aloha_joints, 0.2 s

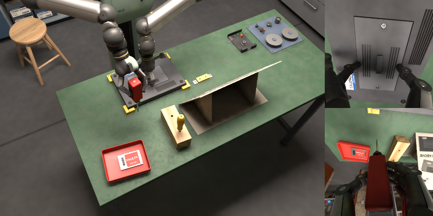R joints 141 37 -125 104 -59 11 58, 636 -198 257, 52 8 -85, -16 99 0, 36, tips 0 -29 144, 23 25 147, 0 25 146, -23 23 146. L joints 112 1 -108 99 -68 20 9, 442 -61 50, -2 -1 -100, 100 2 -2, 84, tips 0 51 145, 23 -102 129, 0 -50 145, -23 -103 129. Torso joints 653. Base. Camera 1280 -410 1183, -47 25 -85, 45 89 1
[1.961, 0.026, -1.887, 1.734, -1.191, 0.355, 0.158, 0.66, 0.000, 0.051, 0.145, 0.023, -0.102, 0.129, 0.000, -0.050, 0.145, -0.023, -0.103, 0.129, 2.454, 0.638, -2.184, 1.815, -1.037, 0.198, 1.004, 0.29, 0.000, -0.029, 0.144, 0.023, 0.025, 0.147, 0.000, 0.025, 0.146, -0.023, 0.023, 0.146, 0.653, 0.000, 0.000, 0.000]

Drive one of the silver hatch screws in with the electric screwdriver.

[1.936, 0.021, -1.908, 1.731, -1.178, 0.334, 0.156, 0.54, 0.000, 0.048, 0.145, 0.023, -0.102, 0.129, 0.000, -0.042, 0.146, -0.023, -0.103, 0.129, 2.455, 0.636, -2.183, 1.809, -1.038, 0.204, 1.001, 0.17, 0.000, -0.006, 0.137, 0.023, 0.012, 0.143, 0.000, 0.012, 0.142, -0.023, 0.013, 0.143, 0.652, 0.000, 0.000, 0.000]
